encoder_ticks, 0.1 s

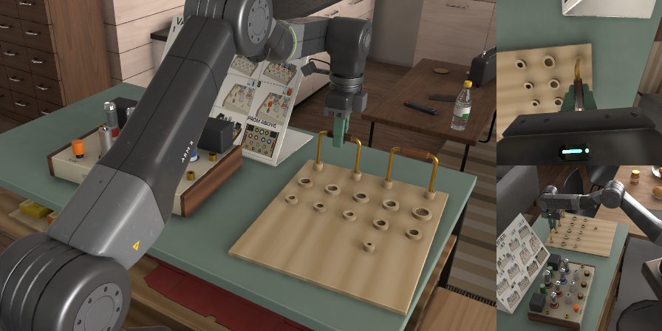R joints -55 64 35 0 81 -92, 517 550 96, 0 -1 -100, 53 85 -1, 13. Torso joints 431. Base. Camera 233 -451 610, 7 87 -49, 100 -8 1
1417,2774,2448,2048,2974,997,13,431,0,0,2048

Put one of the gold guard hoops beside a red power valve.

1416,2756,2437,2049,3000,1001,0,432,0,0,2048
